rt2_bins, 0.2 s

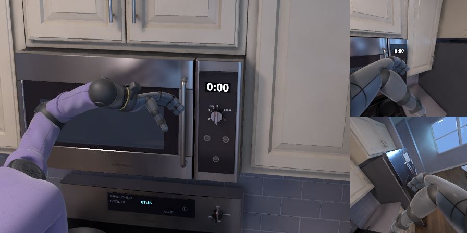R 403 -73 1553, 9 91 -40, 100 -9 2, 83, tips 17 -11 104, 26 92 107, 7 92 107. L 346 499 1671, 73 2 -68, -18 -96 -22, 83, tips 17 11 104, 26 -92 107, 7 -92 107. Camera 628 -852 2094, -19 94 -29, 98 20 0

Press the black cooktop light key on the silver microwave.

0 128 128 128 128 128 128 0 128 128 128 128 128 128 128 128 128 136 153 104 143 146 129 0 128 128 128 128 128 128 128 128 128
